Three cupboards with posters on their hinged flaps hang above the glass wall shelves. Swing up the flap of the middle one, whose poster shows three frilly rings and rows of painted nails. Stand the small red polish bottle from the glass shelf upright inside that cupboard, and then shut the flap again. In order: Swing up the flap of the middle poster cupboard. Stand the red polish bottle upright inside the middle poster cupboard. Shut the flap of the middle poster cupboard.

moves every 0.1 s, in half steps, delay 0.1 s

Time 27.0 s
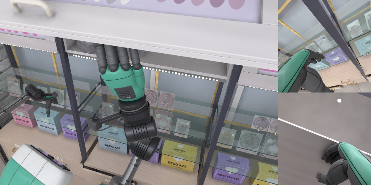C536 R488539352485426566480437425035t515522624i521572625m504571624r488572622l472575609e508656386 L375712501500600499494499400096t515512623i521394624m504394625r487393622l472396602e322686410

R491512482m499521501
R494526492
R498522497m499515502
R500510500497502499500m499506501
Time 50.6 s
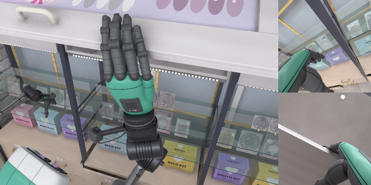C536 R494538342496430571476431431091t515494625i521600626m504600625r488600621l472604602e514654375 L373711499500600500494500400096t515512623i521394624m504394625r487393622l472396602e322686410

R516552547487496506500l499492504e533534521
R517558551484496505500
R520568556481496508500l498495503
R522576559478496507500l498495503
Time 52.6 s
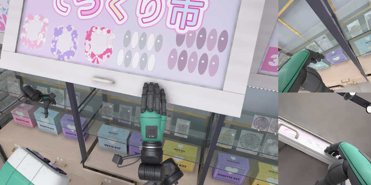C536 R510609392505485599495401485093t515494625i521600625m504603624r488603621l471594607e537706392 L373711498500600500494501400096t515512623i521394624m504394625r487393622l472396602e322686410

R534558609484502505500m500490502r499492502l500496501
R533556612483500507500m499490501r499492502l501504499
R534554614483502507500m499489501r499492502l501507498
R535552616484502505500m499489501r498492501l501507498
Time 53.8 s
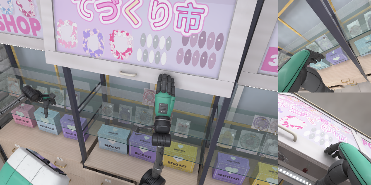C536 R526630442512497599499400498093t515494625i521600626m505603625r487599621l473598606e521740402 L373711498500600501494501400096t515512623i521394624m504394625r487393622l472396602e322686410

R538532626482500505500m498483501
R536530620482500505500m499483501r500495501
R532528611483500507500e491484515
R529526603483500507500m499483501r501496501
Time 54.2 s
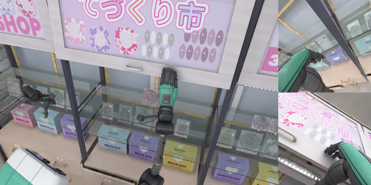C536 R532632459513501599499400501092t515494625i521600626m504601625r487598622l473598606e520740404 L373711498500600501494501400096t515512623i521394624m504394625r487393622l472396602e322686410

R527526595
R526526591r501498501
R526524586
R523524583m499485502r501499500
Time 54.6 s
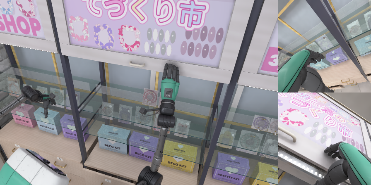C536 R535632469514502599500400502090t515494625i521600626m504598625r487597622l473598606e519738406 L373711497500600501494501400096t515512623i521394624m504394625r487393622l472396602e322686410

R517522570
Rm498490502r500502500
Rm498492503r499504500
R516530564m498494503r499506500
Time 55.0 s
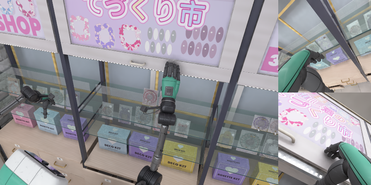C536 R536631470515501599500400501088t515494625i521600626m505593624r488594622l473598606e518737406 L373710496500600501494501400096t515512623i521394624m504394625r487393622l472396602e322686410

R510512534498500501500m498495503r499507500
Rm498496503r499508499
Rm498498502r500503499
Rm498502503r500500499 L505504511
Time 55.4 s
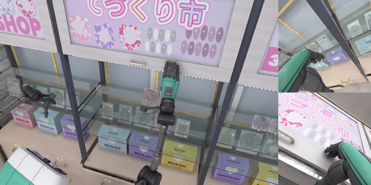C536 R535631471516496599499400496087t515494625i521600626m504590625r487601622l473598606e518738406 L373711499500600500494500400096t515512623i521394624m504394625r487393622l472396602e322686410

R512516533m498504503
R510514529m498505502r500499500 L505504511
R504514509m498507501
R494514480m498508501
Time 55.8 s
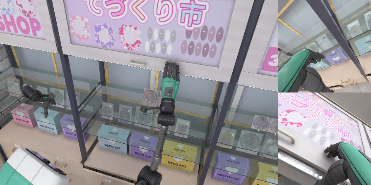C536 R535631470515498599499400498087t515494625i521600626m504592626r487601621l473598606e518738406 L373711498500600501494501400096t515512623i521394624m504394625r487393622l472396602e322686410

R485508445492498503500m498507500 L504504509
R473502412m501503499
R465502389m502501498
R465504384e507514486 L498494489
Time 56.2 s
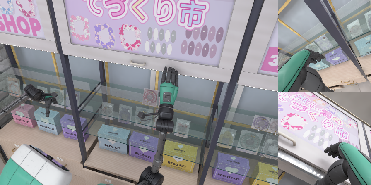C536 R532634459515502599501400502091t515494625i521600626m503600627r487600621l473598606e519740404 L374712501500600500494500400096t515512623i521394624m504394625r487393622l472396602e322686410

R471506404m501499499
R480508437
R490508473
hold
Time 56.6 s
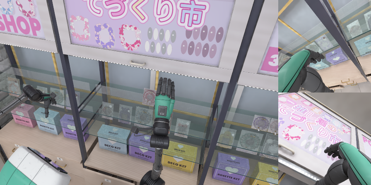C536 R526635441515501599501400501091t515494625i521600626m504599625r487600621l473598606e521742401 L374711499500600500494500400096t515512623i521394624m504394625r487393622l472396602e322686410

hold
L499500498
hold
hold
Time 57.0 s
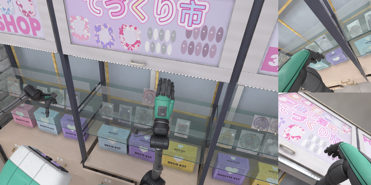C536 R526636441515502599501400502091t515494625i521600626m504599625r487600621l473598606e521743401 L374712500500600500494500400096t515512623i521394624m504394625r487393622l472396602e322686410

R501498497
R502498496
hold
hold
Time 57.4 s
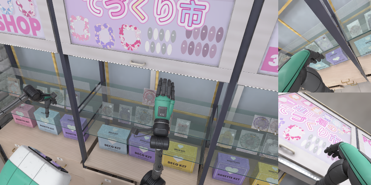C536 R526635441515502599501400502091t515494625i521600626m504599625r487600621l473598606e521742401 L374712500500600500494500400096t515512623i521394624m504394625r487393622l472396602e322686410

hold
hold
hold
hold
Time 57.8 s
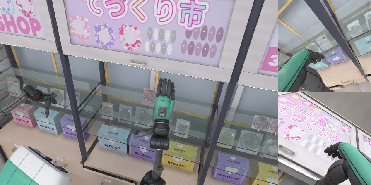C536 R526635440515502599501400502091t515494625i521600626m504599625r487600621l473598606e521742401 L374711500500600500494500400096t515512623i521394624m504394625r487393622l472396602e322686410

hold
hold
hold
hold
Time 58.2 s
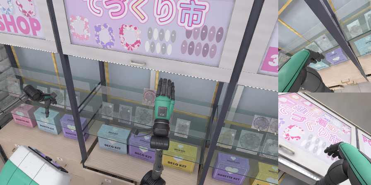C536 R526635441515502599501400502091t515494625i521600626m504599625r487600621l473598606e521742401 L374712500500600500494500400096t515512623i521394624m504394625r487393622l472396602e322686410

done
